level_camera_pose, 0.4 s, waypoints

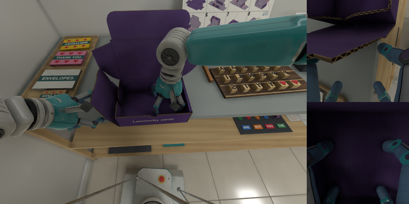R 48 370 254, 0 100 0, -76 -1 65, 94, tips 0 -54 123, 54 0 123, 0 53 123, -54 0 123. L -193 317 187, 24 81 53, 78 17 -61, 77, tips 0 46 123, 47 0 123, 0 -45 123, -45 0 123. Base. Head 3 56. Camera 1184, 0 82 57, 100 0 0
R512592313500600500424499565094t500500500i500500500m500500500r500500500 L452579297524581553578517439077t500500500i500500500m500500500r500500500 B500500500 E500500

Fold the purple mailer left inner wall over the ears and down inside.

R512595313500600500424500565094i492500501r509500501 L455572305532592525574493434077i500500501
